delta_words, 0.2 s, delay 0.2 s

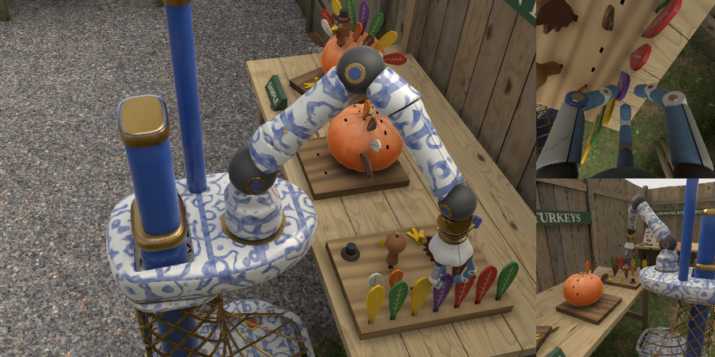R 416 1060 818, 14 99 3, 21 0 -98, 28, tips 0 -21 147, 20 11 147, -19 11 147. Base. Camera 1230, 0 68 73, 100 0 0

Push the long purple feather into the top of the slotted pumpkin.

R right 2 down 40 away 1 tipaway 0 close 28t500512498i489493497m512494497 B500500500
